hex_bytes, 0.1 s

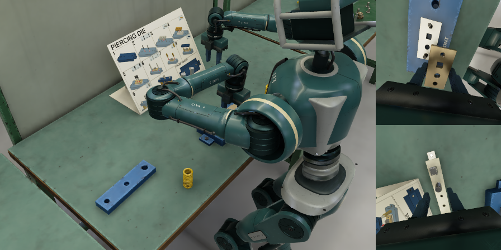R 112 918 1402, -1 100 0, 75 0 -66, 43. L 159 911 1044, -1 100 0, 76 0 -65, 52. Base. Camera 1834, 0 68 73, 100 0 0

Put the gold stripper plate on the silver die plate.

8008008008008008009AD87579B80D7FF7FF81C9B4800800800
